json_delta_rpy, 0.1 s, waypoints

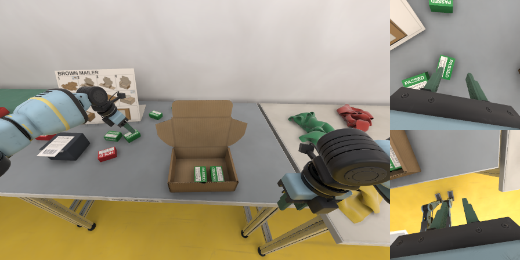R 333 -254 131, 0 0 -100, 0 -100 0, 35. L 692 318 89, 25 -23 -94, -64 -76 1, 55. Base. Head 0 42. Camera 197 0 520, 74 0 -67, 0 -100 0

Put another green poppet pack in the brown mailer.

{"right": {"position": {"x": 0.1, "y": -0.3, "z": -0.5}, "rotation": {"roll": -0.2, "pitch": -0.7, "yaw": -0.3}}, "left": {"position": {"x": 20.7, "y": 21.2, "z": -6.7}, "rotation": {"roll": 0.8, "pitch": -0.6, "yaw": -2.8}}, "base": {"forward": 0.0, "left": 0.1, "turn_left": 0.0}, "head": {"pan": -0.6, "tilt": -0.1}}
